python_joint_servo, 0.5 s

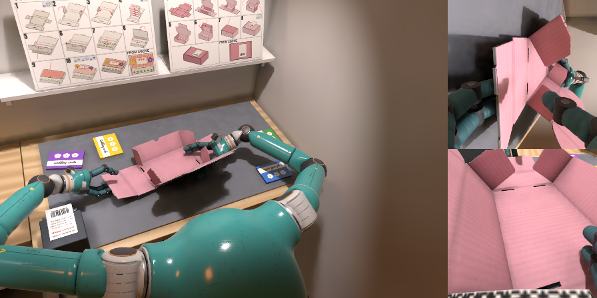R joints 61 67 -33 93 -49 60 -164, 532 -142 49, 3 91 -41, 100 -3 0, 126, tips 0 -72 146, 12 71 147, -12 72 147. L joints 77 87 -62 102 -22 40 -86, 531 174 74, 19 -89 -42, 9 -41 91, 43, tips 0 29 145, 12 -31 146, -12 -30 146. Torso joints 372. Base. Camera -293 276 1024, 60 -40 -69, -44 -89 13
right.servo_j([1.058, 1.163, -0.569, 1.617, -0.848, 1.044, -2.857])
right.gripper.move(0.126)
right.move_thumb(0.000, -0.072, 0.146)
right.move_index(0.012, 0.071, 0.147)
right.move_middle(-0.012, 0.072, 0.147)
left.servo_j([1.338, 1.515, -1.090, 1.786, -0.383, 0.704, -1.500])
left.gripper.move(0.043)
left.move_thumb(0.000, 0.029, 0.145)
left.move_index(0.012, -0.031, 0.146)
left.move_middle(-0.012, -0.030, 0.146)
torso.move(0.372)
base.move(0.000, 0.000, 0.000)

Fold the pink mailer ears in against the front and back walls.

right.servo_j([1.059, 1.164, -0.570, 1.617, -0.848, 1.044, -2.855])
right.move_thumb(0.000, -0.074, 0.146)
right.move_index(0.012, 0.072, 0.147)
left.servo_j([1.377, 1.522, -1.137, 1.833, -0.461, 0.626, -1.413])
left.gripper.move(0.039)
left.move_thumb(0.000, 0.029, 0.146)
left.move_index(0.012, -0.028, 0.147)
left.move_middle(-0.012, -0.028, 0.147)
